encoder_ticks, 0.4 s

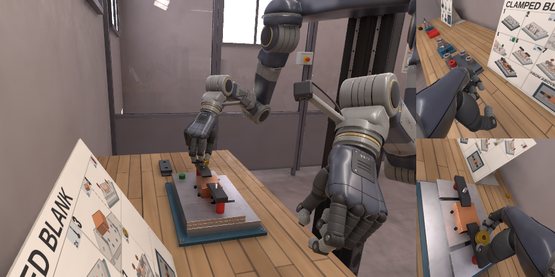R joints 107 26 -110 119 30 -72 -7, 395 -207 935, 0 0 -100, 94 35 0, 24, tips 15 26 124, 24 65 125, 7 66 125, -10 43 56, -22 42 51. L joints 14 18 -16 101 -8 -77 56, 560 222 987, 30 -30 -91, -70 -71 0, 22, tips 17 -21 106, 17 -72 108, 6 -44 74, -10 -41 66, -21 -39 59. Torso joints 679. Base. Camera 871 383 1212, -62 -74 -27, -77 63 3
3262,2341,798,3406,2388,1234,1968,24,15,26,124,24,65,125,7,66,125,-10,43,56,-22,42,51,2209,2257,1863,3194,1955,1175,2684,22,17,-21,106,17,-72,108,6,-44,74,-10,-41,66,-21,-39,59,679,0,0,2048

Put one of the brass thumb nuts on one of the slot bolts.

3178,2286,681,3436,1954,1085,2574,10,17,39,120,23,59,123,6,60,123,-10,43,56,-21,41,52,2209,2258,1862,3194,1955,1174,2685,22,17,-21,106,16,-72,108,6,-44,74,-10,-41,66,-21,-40,59,678,0,0,2048
